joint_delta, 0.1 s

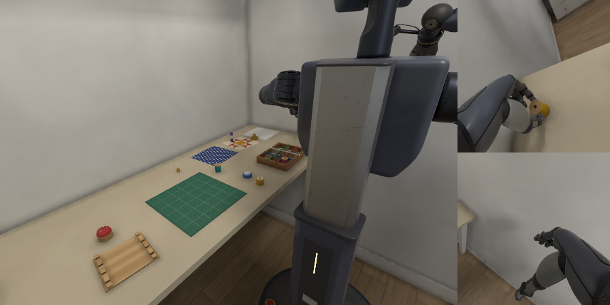R joints 113 33 -83 110 -100 89 -111, 500 -60 402, 0 0 -100, 99 15 0, 96, tips 15 -12 123, 21 106 124, 4 106 125, -13 107 122, -28 104 102. L joints 71 47 -90 48 129 -63 -86, 611 369 39, 0 0 -100, -33 94 0, 12, tips 15 -28 124, 15 -68 125, 7 -43 72, -10 -40 64, -21 -39 58. Torso joints 714. Base. Camera -635 -127 542, 66 62 -42, 66 -75 -6

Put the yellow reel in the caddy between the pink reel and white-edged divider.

R500500500501500500500500t500500500 L508510501518494498513488t501487496i502512497m500500497r500500497l501500497 B500500500
